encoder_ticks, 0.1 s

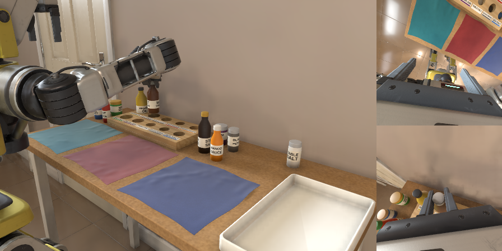R joints 104 17 -106 75 -113 46 56, 661 -11 166, 72 25 -64, 33 -95 0, 24. L joints 132 31 -72 102 139 -115 89, 260 102 375, 0 0 -100, 0 -100 0, 110. Torso joints 332. Base. Camera -367 -769 426, 82 47 -33, 50 -87 0
3236,2237,840,2906,761,2569,2681,24,3551,2396,1230,3210,3626,741,3064,110,332,0,0,2048

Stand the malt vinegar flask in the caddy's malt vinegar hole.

3230,2239,837,2910,750,2565,2690,0,3551,2397,1231,3211,3626,741,3064,110,333,0,0,2048
